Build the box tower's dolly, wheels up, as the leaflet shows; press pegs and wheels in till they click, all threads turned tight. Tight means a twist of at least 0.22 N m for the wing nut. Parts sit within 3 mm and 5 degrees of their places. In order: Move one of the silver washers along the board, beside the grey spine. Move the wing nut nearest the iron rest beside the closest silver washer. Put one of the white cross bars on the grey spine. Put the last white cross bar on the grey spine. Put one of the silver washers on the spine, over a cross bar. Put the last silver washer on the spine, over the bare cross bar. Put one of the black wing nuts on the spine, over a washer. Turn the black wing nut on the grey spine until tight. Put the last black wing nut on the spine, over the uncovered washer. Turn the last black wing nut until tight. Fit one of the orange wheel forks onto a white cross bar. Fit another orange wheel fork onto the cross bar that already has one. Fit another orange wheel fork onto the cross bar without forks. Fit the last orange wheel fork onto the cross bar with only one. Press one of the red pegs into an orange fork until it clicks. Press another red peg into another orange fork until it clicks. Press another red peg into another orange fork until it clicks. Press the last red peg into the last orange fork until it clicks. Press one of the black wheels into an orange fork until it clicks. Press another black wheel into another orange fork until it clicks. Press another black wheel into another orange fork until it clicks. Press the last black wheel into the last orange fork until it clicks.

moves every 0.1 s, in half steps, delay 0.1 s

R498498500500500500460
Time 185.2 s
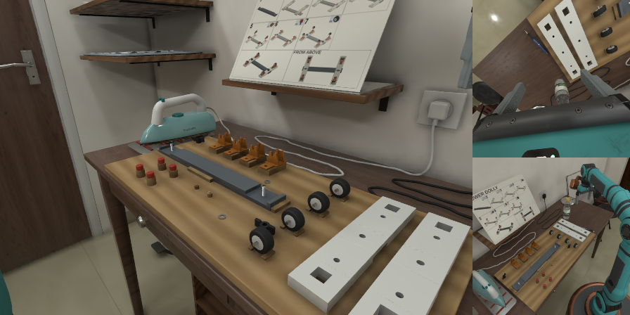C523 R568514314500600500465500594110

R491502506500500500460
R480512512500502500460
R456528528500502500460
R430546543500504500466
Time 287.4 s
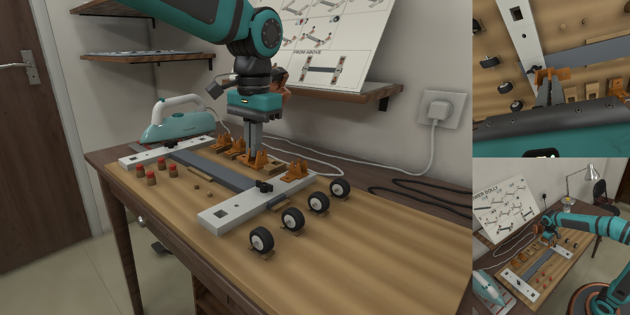C523 R506556386500600501445499584004

R461494426498622500500
R461492426498622500500
R461494426498620500500
R461494428500618500500
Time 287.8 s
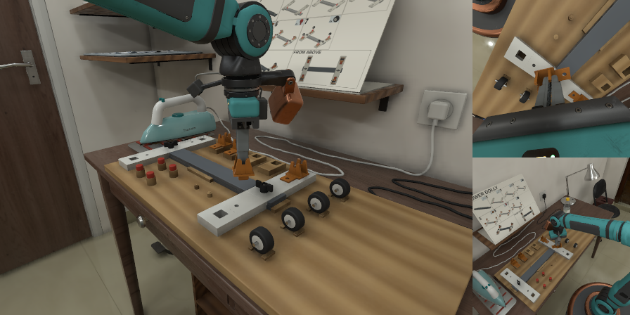C523 R501555376500600501500499600004

R462500432500612500500
R467518441500596500500
R473540452498578500500
R482550469498552500500
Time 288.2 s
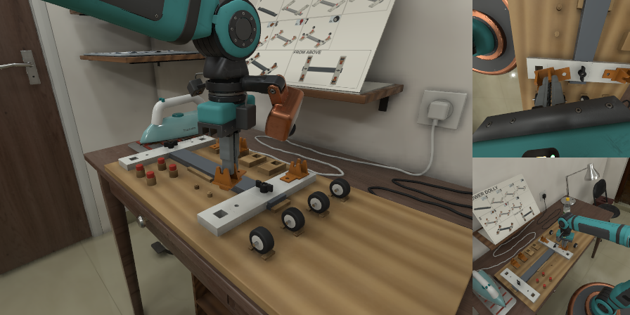C523 R495556365500600501557499582004

R491550483
R495538493
R497524496
R498512498
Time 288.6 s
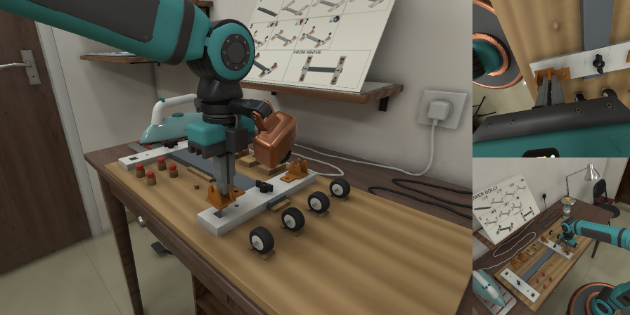C523 R494563362500600500574500568004

hold
hold
hold
hold
R498502498
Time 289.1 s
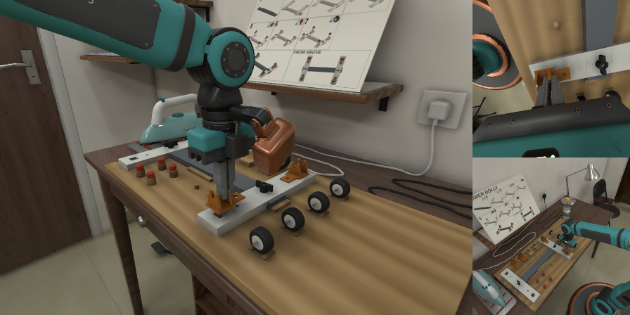C523 R493565362500600500574500568004

R500506498500502500500
R500512498
R500514500
R498514500
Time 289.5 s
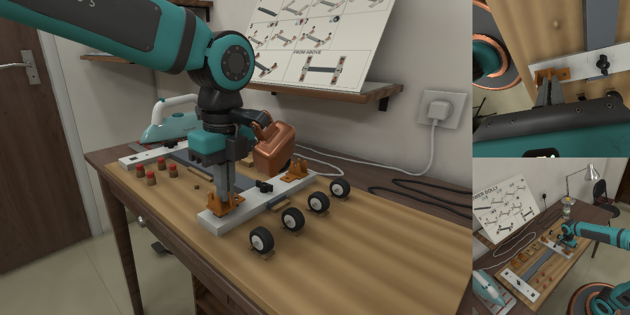C523 R494567361500600500574500567004

R498512500
R498512500
R498510498
R498508498
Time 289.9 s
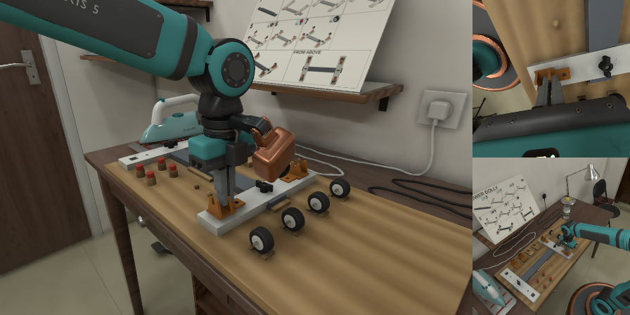C523 R494569362500600500574500567004

hold
hold
R500500500500500500510
R500500500500500500509
hold
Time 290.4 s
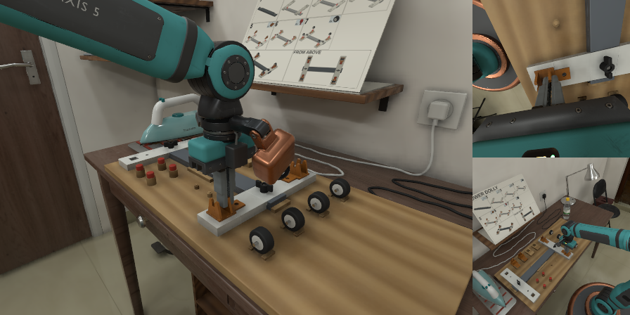C523 R494569361500600500574500567013

R498498498
R498496498
R498482498
R498466502500496500500
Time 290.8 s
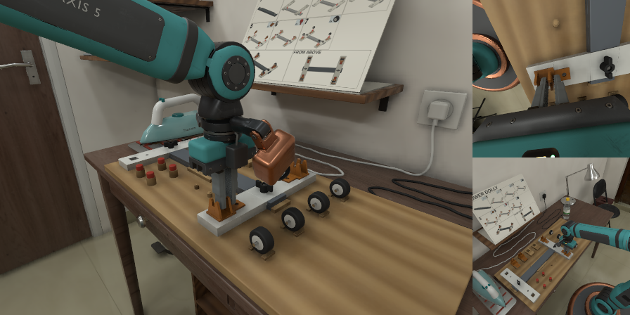C523 R494569361500600500574500567013

R500448512500484500500
R501440526502470500500
R502448546502448502500
R503466564504428501500
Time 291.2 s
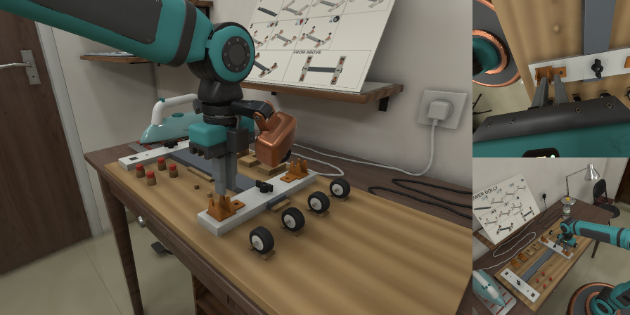C523 R494561365500600500565500576013

R503482579505412503500
R503492587507402503500
R504494591506398501500
R504496595508394501500
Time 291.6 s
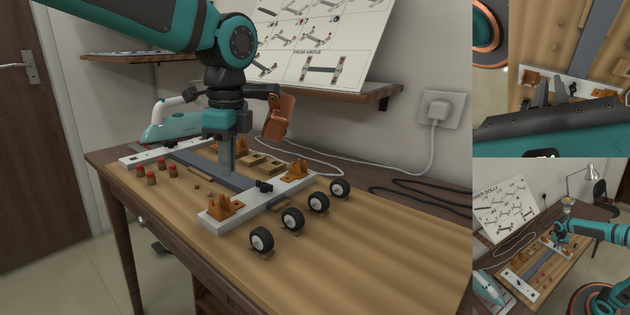C523 R495559377498600502521499598013

R504496595508394501500
R504496595510394500500
R504496595510394500500
R504496595512394498500
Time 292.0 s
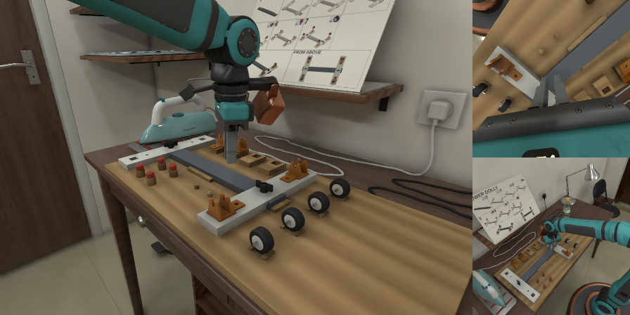C523 R496559390496600504471495596013

R504496595512394498500
R504496595512394498500
R504496593511394496500
R504496595513394496500
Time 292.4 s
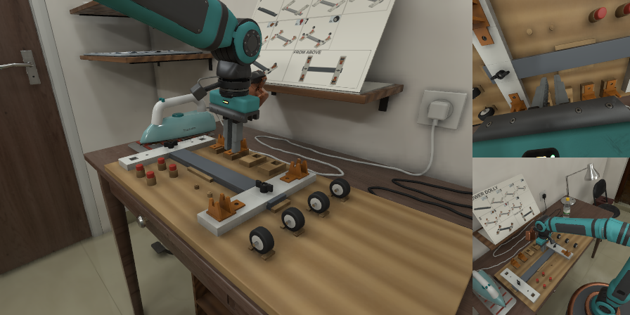C523 R497559407494600507420491559013

R504496593513394496500
R504494595513394496500
R504494595513394494500
R504496593515394493500
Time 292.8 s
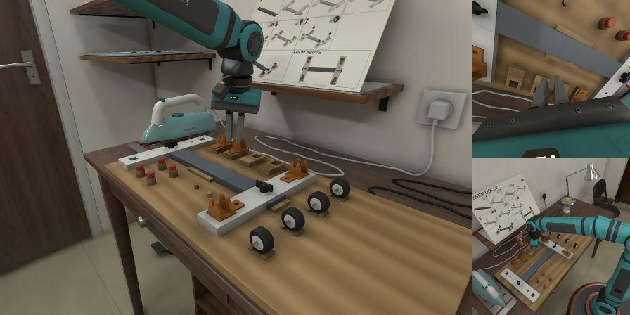C523 R497558422492599509401491505013

R504496593515394493500
R506496590515398493500
R506498580515410493500
R503500566513426494500
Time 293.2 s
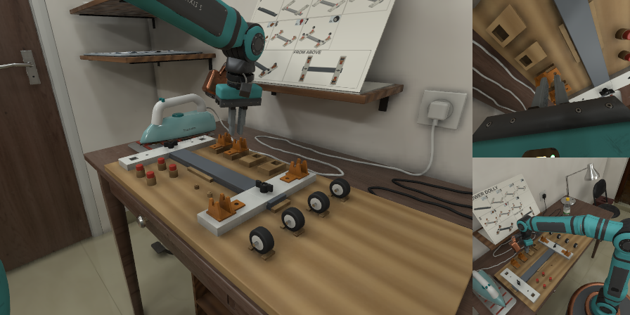C523 R498558436490599512412496452013

R501512542510450496500
R500522522506470497500
R500524510
R498516502
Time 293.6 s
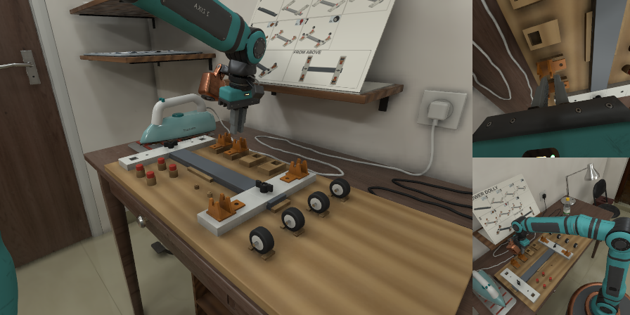C523 R499560442489598513425500434013

hold
hold
R500500498
hold
hold
